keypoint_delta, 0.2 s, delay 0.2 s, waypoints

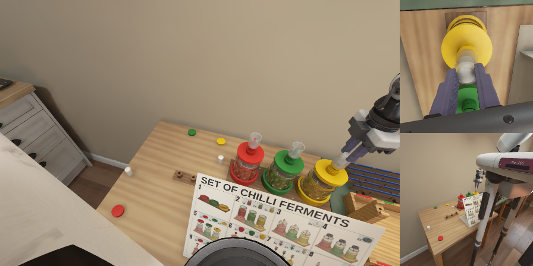R 437 409 305, 0 100 0, -13 0 -99, 22. Base. Camera 670, 0 73 69, 100 0 0

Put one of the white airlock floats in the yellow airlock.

R499501500503500512501500488 B500500500
